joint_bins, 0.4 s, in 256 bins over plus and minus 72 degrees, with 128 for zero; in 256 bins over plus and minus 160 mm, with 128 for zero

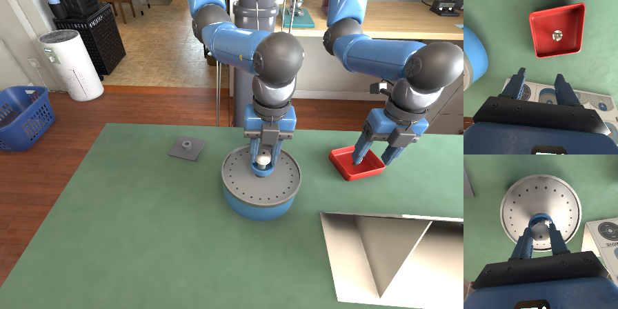R joints -26 29 76 0 -106 26, 553 14 136, 0 0 -100, 0 100 0, 35. L joints 7 17 92 0 -110 -8, 529 273 119, 0 -1 -100, 1 100 -1, 60. Torso joints 764. Base. Camera 915 -42 524, -68 -3 -73, -5 100 1

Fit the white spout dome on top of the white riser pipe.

128 128 123 128 133 128 3 128 129 127 128 128 128 162 128 128 128 128
